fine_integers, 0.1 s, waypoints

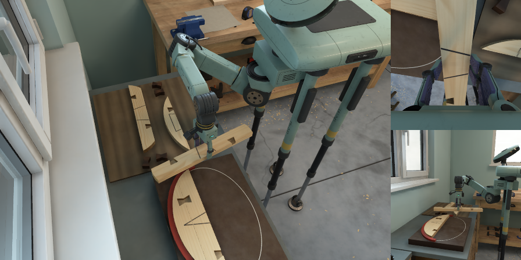R 520 176 123, -1 -1 -100, 25 -97 0, 57. Base. Camera 777 874 1097, -20 -62 -76, -96 29 1
52030,17574,12310,31125,3937,-144,5713,0,0,0

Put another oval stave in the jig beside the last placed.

52463,25809,12310,29328,11358,-88,4750,-23,-68,0
